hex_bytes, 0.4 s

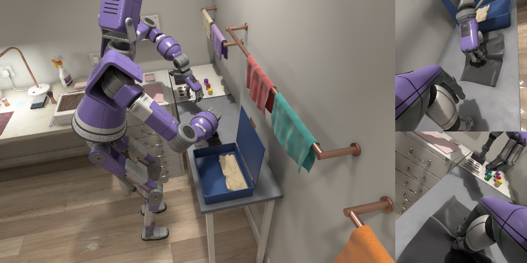R -25 1020 1165, -7 100 -1, -16 0 99, 0, tips 16 38 126, 22 53 126, 4 52 126, -13 47 121. L -85 919 1356, -11 99 8, -77 -14 62, 36, tips 15 -21 125, 21 -72 125, 4 -72 126, -13 -73 122. Base. Camera 1757, -4 65 76, 100 6 0

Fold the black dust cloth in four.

8057FE7A4800800800FFF800800800800800800800800800800800800800800800800800800A11800800800800800800800800800800800800800800800
